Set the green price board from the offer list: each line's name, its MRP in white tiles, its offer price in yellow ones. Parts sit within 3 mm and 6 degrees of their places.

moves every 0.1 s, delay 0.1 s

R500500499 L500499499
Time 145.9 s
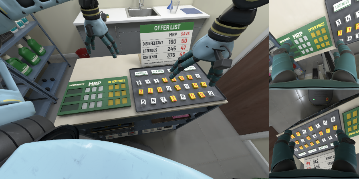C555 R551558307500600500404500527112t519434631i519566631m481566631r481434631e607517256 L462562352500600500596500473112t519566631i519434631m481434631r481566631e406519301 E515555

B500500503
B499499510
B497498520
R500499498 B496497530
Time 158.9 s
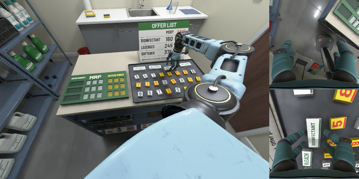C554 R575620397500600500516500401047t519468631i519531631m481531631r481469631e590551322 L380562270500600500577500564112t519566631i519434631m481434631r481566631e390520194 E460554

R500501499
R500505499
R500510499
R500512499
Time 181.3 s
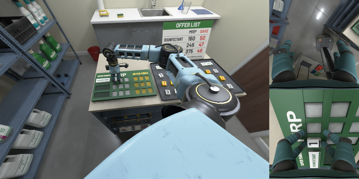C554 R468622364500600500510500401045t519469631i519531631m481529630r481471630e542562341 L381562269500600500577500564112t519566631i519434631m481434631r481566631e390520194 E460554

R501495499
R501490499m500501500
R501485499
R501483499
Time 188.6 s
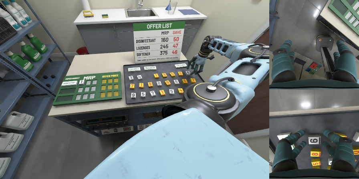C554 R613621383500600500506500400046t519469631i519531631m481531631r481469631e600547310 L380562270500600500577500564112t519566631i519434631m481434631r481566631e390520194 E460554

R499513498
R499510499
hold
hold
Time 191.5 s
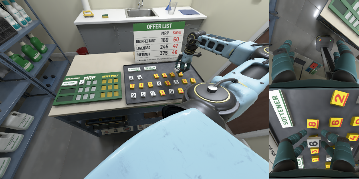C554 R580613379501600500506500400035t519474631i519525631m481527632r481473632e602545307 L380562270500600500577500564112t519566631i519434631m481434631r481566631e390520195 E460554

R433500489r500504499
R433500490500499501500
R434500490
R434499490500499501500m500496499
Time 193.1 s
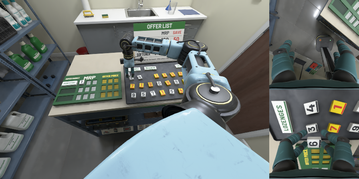C554 R489613367501600499511499401035t519474631i519525631m481526631r481474631e560557339 L381562269500600500577500564112t519566631i519434631m481434631r481566631e390520194 E460554

R445499491m500494499r500506499
R457499493501499501500
R470499495
R484500497
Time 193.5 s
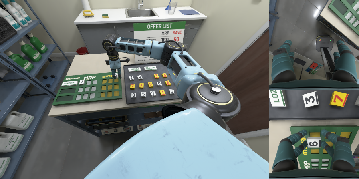C554 R469613364501600499511499401035t519474631i519525631m481526631r481474631e542559341 L381562269500600500577500564112t519566631i519434631m481434631r481566631e391520194 E460554

Rr500507499
hold
Rm500493500
Rr500507498
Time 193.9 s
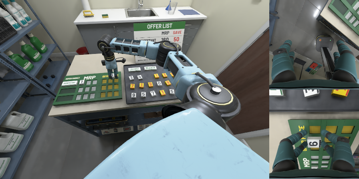C554 R465613364500600500512500401035t519474631i519525631m481526631r481474631e538559341 L381562269500600500577500564112t519566631i519434631m481434631r481566631e390520194 E460554

hold
hold
Rm500492498
R502499500
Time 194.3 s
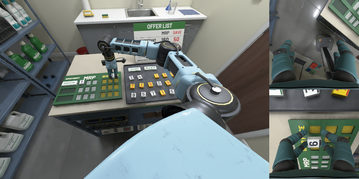C554 R465613364500600500512500401035t519474631i519525631m481527632r481474631e539559341 L381562269500600500577500564112t519566631i519434631m481434631r481566631e390520194 E460554

hold
hold
Rm500492498
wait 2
Rm500492497 B502503500
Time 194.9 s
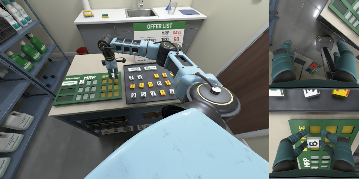C554 R465613364500600500512500401035t519474631i519525631m481526632r481474631e539559341 L381562269500600500577500564112t519566631i519434631m481434631r481566631e390520194 E460554

B507512500
B515524500
B522536500
Rr500508498 B528545501
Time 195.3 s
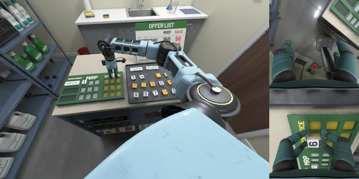C554 R464613364499600500512500401035t519474631i519525631m481526631r481474631e536559341 L380562269500600500577500564112t519566631i519434631m481434631r481566631e388520194 E460554

B531550501
B531550501
Rm500492499 B529547501
B524540501
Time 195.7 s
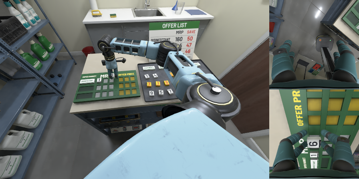C554 R466613364500600500512500401035t519474631i519525631m481526631r481474631e540559341 L381562269500600500577500564112t519566631i519434631m481434631r481566631e392520194 E460554

Rr500509498 B518530500
B511518500
hold
hold
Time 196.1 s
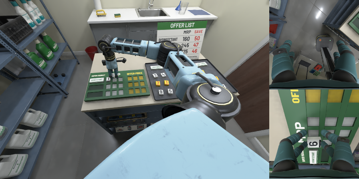C554 R466613364500600500512500401035t519474631i519525631m481526631r481474631e541559342 L382562269501600500577499564112t519566631i519434631m481434631r481566631e392519194 E460554

hold
hold
hold
hold
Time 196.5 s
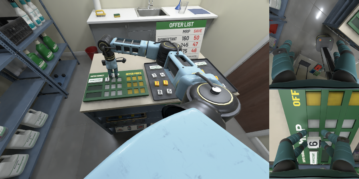C554 R465613364500600500512500401035t519474631i519525631m481526631r481474631e538559341 L381562269500600500577500564112t519566631i519434631m481434631r481566631e389520194 E460554

hold
hold
Rm500491498
hold
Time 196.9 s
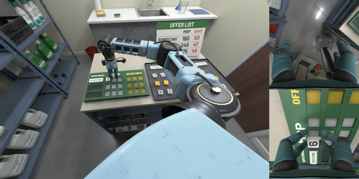C554 R465613364500600500512500401035t519474631i519525631m481526631r481474631e539559341 L381562269500600500577500564112t519566631i519434631m481434631r481566631e390520194 E460554

hold
Rr500509499
hold
Rt500498500i500502500m500493498r500508499
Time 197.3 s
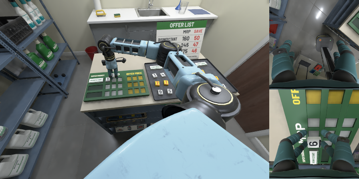C554 R465613364500600500512500401035t519474631i519525631m481526631r481474631e539559341 L381562269500600500577500564112t519566631i519434631m481434631r481566631e390520194 E460554

R502504499r500508498
R503509500
R503513500r500507498
R503513500500501500500m500493498
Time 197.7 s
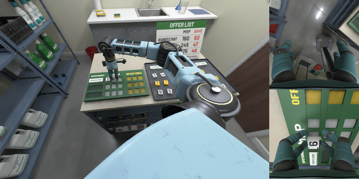C554 R466616364500600500512500401038t519473631i519527631m481526631r481474631e539560341 L381562269500600500577500564112t519566631i519434631m481434631r481566631e390520194 E460554

R502509500
Rr500506498
R501501499
Rm500494499
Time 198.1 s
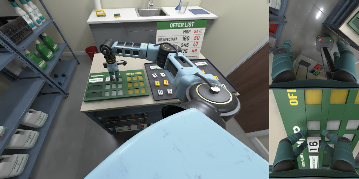C554 R466618364500600500511500401038t519473631i519527631m481526631r481474631e539561341 L381562269500600500577500564112t519566631i519434631m481434631r481566631e390520194 E460554

hold
hold
R502503500r500506499
R502507501m500495499r500505499
R502509501
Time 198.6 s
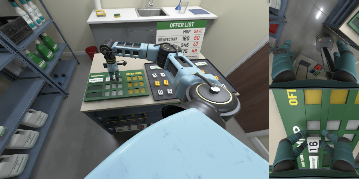C554 R466618364500600500511500401038t519473631i519527631m481526631r481474631e539561341 L381562269500600500577500564112t519566631i519434631m481434631r481566631e390520194 E460554

R501507500
R501505499
R501505499
R501504499r500504499
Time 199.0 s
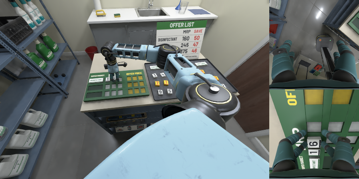C554 R466621365500600500511500401038t519473631i519527631m481526631r481474631e539562341 L381562269500600500577500564112t519566631i519434631m481434631r481566631e390520194 E460554

hold
Rm500496499
hold
Rr500504499
Rt500497500i500504500m500499500r500500499
Rt500495500i500505500m500501500r500498500
Ri500506500m500502500r500498500
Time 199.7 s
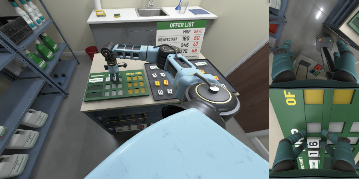C554 R466622365500600500511500401041t519471631i519528631m481527631r481473631e539562341 L381562269500600500577500564112t519566631i519434631m481434631r481566631e390520194 E460554

Rt500498500m500503500r500498500
Ri500501500m500503500r500498500
R501499499m500503500r500497500
R501498499i500499500m500503500
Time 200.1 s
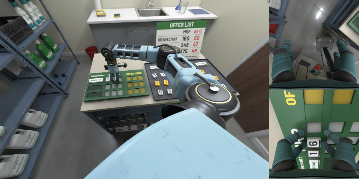C554 R466622365500600500511500401048t519468631i519532631m481529631r481470631e539562341 L381562269500600500577500564112t519566631i519434631m481434631r481566631e390520194 E460554

R501493499
R501488499
R505484499
R510481499
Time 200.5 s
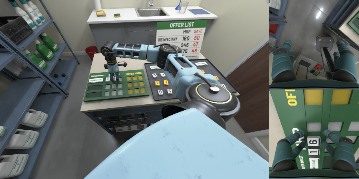C554 R467619364500600500511500401047t519468631i519532631m481531631r481469631e540561341 L381562269500600500577500564112t519566631i519434631m481434631r481566631e390520194 E460554

R525481499
R540484499
R554489499
R563494498
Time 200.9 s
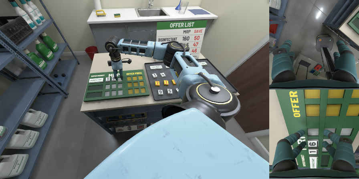C554 R478613364500600501511501401047t519468631i519532631m481531631r481469631e552559341 L381562269500600500577500564112t519566631i519434631m481434631r481566631e390520194 E460554

R567497498
R569499498
R569500497
R569500497
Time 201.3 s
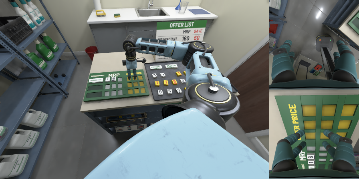C554 R501613364499600501511501401047t519468631i519532631m481531631r481469631e573556335 L381562269500600500577500564112t519566631i519434631m481434631r481566631e390520194 E460554

R568500497
R568499498
R568499498
R568499498
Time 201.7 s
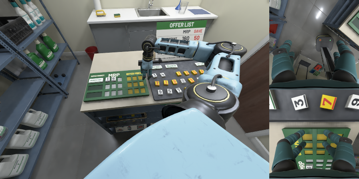C554 R522613363499600501511501401047t519468631i519532631m481531631r481469631e587552326 L381562270500600500577500564112t519566631i519434631m481434631r481566631e390520194 E460554

R568500497
R568500497e529486460
R567499497
R567499497
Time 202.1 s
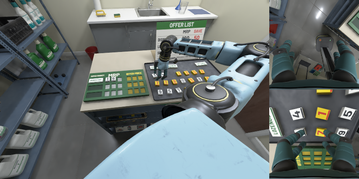C554 R546613363499600500511500401047t519468631i519532631m481531631r481469631e599545312 L380562270500600500577500564112t519566631i519434631m481434631r481566631e390520194 E460554

R567499498
R567499498
R568501498e510493471
R567502497e508497475
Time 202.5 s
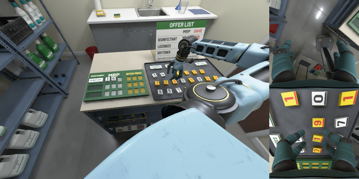C554 R573613362499600500511500401047t519468631i519532631m481531631r481469631e607540295 L380562270500600500577500564112t519566631i519434631m481434631r481566631e390520195 E460554

R563507497
R556512497
R541516498
R525518499
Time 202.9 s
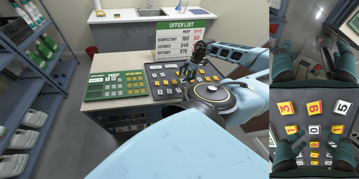C554 R593617362499600500511500401047t519468631i519532631m481531631r481469631e608540290 L380562270500600500577500564112t519566631i519434631m481434631r481566631e390520195 E460554

R512513499
hold
hold
R500500498
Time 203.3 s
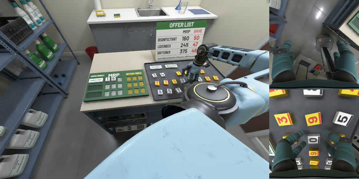C554 R596620362500600500511500401047t519468631i519532631m481531631r481469631e608540290 L380562270500600500577500564112t519566631i519434631m481434631r481566631e390520195 E460554

hold
hold
R500502500
R500505500500501500500
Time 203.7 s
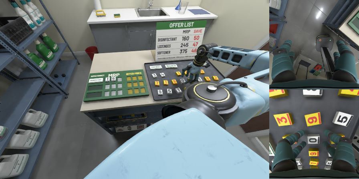C554 R596621362500600500511500401047t519468631i519532631m481531631r481469631e608540290 L380562270500600500577500564112t519566631i519434631m481434631r481566631e390520195 E460554

R500510500
R500513499
R500511499
hold
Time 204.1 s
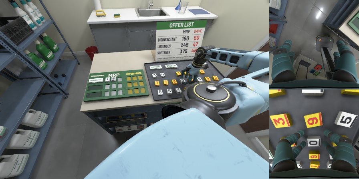C554 R596625362500600500510500401047t519468631i519532631m481531631r481469631e608541292 L380562270500600500577500564112t519566631i519434631m481434631r481566631e390520195 E460554

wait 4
R499500499
hold
R499499498
hold
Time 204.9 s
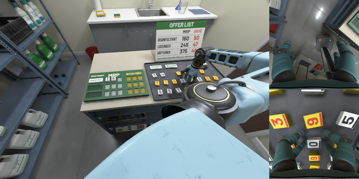C554 R596626362500600500510500401047t519468631i519532631m481531631r481469631e608541292 L380562270500600500577500564112t519566631i519434631m481434631r481566631e390520195 E460554

hold
hold
Rt500504500i500496500m500497500r500503500
Rt500505500i500495500m500495500r500504500
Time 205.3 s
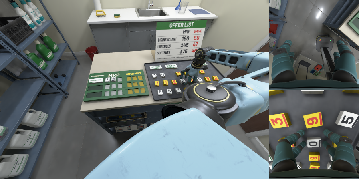C554 R596625362500600500510500401047t519468631i519532631m481531631r481469631e608541292 L380562270500600500577500564112t519566631i519434631m481434631r481566631e390520195 E460554

Rt500505500i500495500r500504500
Rt500502500m500498500
Rt500510498i500485497m500486497r500514497
Rt500503500i500497500m500497500r500503500
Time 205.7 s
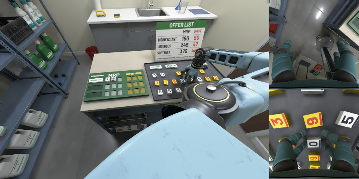C554 R596625362500600500510500401037t519473631i519526631m481527631r481472631e608541292 L380562270500600500577500564112t519566631i519434631m481434631r481566631e390520195 E460554

Rt500499500i500501500m500499500
R499493499r500501501
R498484499e501501497
R490474499m500498500e501498495
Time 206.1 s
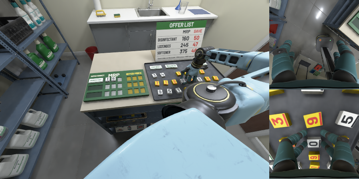C554 R595623362500600500510500401034t519474631i519524631m481527631r481473632e608541291 L380562270500600500577500564112t519566631i519434631m481434631r481566631e390520195 E460554

R478468500e500497498
R462472500r500503499e499500504
R449480500m500497500
R440489501r500503499
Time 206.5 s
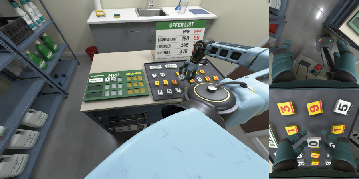C554 R584614362500600501510501401035t519474631i519525631m481527631r481473631e608541292 L380562270500600500577500564112t519566631i519434631m481434631r481566631e390520195 E460554

R437495501r500503499
R436498501
R436499500m500496499r500504499
R436499500
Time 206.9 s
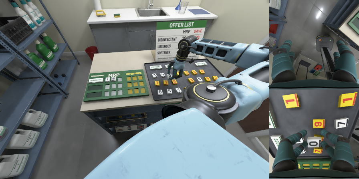C554 R565613363501600500510500401035t519474631i519525631m481527632r481474631e606542298 L380562270500600500577500564112t519566631i519434631m481434631r481566631e390520195 E460554

R436499500
R436500500m500496499
R436500500
R436499500m500495499
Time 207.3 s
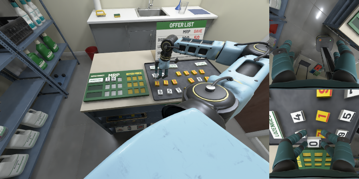C554 R539613364501600500510500401035t519474631i519525631m481527631r481474631e597547315 L380562270500600500577500564112t519566631i519434631m481434631r481566631e390520195 E460554

R436499501r500504499
R436499501
R436499500r500505499
R436499500e453514532
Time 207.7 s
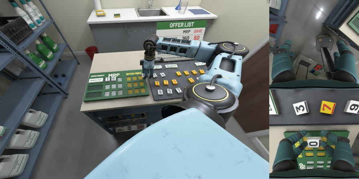C554 R517613364500600500510500401035t519474631i519525631m481527631r481474631e584553328 L381562270500600500577500564112t519566631i519434631m481434631r481566631e390520194 E460554

R436499500e449512529
R436500501m500494499e445509526
R437501500
R441504500
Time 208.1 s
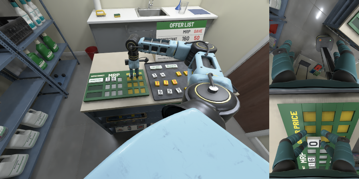C554 R497613365501600499510499401035t519474631i519525631m481526631r481474631e570557336 L381562270500600500577500564112t519566631i519434631m481434631r481566631e390520194 E460554

R447507500r500506499
R461510500
R474512500
R488510500
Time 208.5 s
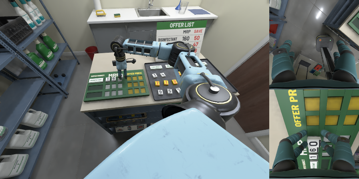C554 R479616365501600499510499401035t519474631i519525631m481526631r481474631e553559341 L381562269500600500577500564112t519566631i519434631m481434631r481566631e390520194 E460554

R496506499m500494498
R500502499
hold
Rr500507499
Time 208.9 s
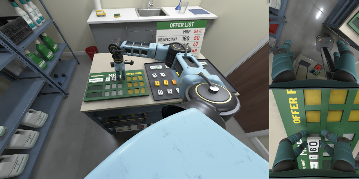C554 R477618365500600500510500401035t519474631i519525631m481526631r481474631e550561341 L381562269500600500577500564112t519566631i519434631m481434631r481566631e390520194 E460554

Rm500494499
hold
Rm500493499
R502499500
Rr500507499
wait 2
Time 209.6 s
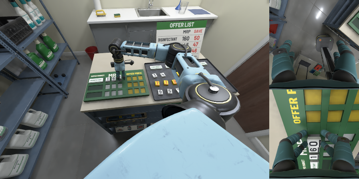C554 R477618366500600500510500401035t519474631i519525631m481526631r481474631e550561341 L381562269500600500577500564112t519566631i519434631m481434631r481566631e390520194 E460554

R501504500t500499500i500502500m500494499r500506499
R502508500
R501508500t500499500m500495499
R501506499r500505498
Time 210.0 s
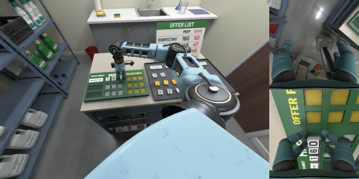C554 R477620366500600500510500401037t519473631i519526631m481526631r481474632e550561341 L381562269500600500577500564112t519566631i519434631m481434631r481566631e390520194 E460554

R501505499
R501506499
R501505499
hold
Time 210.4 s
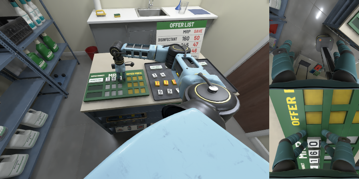C554 R477622366500600500510500401037t519473631i519527631m481526631r481474631e550562341 L381562269500600500577500564112t519566631i519434631m481434631r481566631e390520194 E460554

Rm500496499r500504499
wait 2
Rt500496500i500505500m500501499r500499499
Rm500502499r500498500
Rt500496500m500503499r500498500
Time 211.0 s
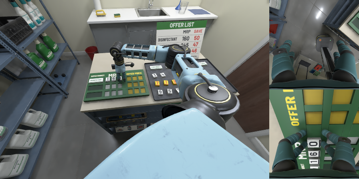C554 R477622366500600500510500401043t519470631i519530631m481527631r481472630e550562341 L381562269500600500577500564112t519566631i519434631m481434631r481566631e390520194 E460554

Rm500503500r500498500
Rr500497500
R500498499m500502501
R500495499
R501490499
